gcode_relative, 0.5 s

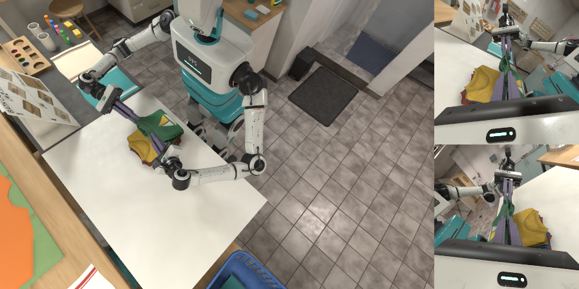R 437 -60 163, -20 93 -30, 78 -4 -63, 7. L 438 60 163, -19 -94 -30, -78 -4 62, 8. Base. Camera 590 511 980, -35 -26 -90, -70 71 7

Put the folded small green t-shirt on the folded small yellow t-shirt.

T1 G91 G1 X20.1 Y0.6 Z-20.9 A-1.7 B8.0 C-0.4 S5.3
T2 G91 G1 X19.2 Y0.6 Z-19.9 A2.1 B8.4 C0.9 S6.8
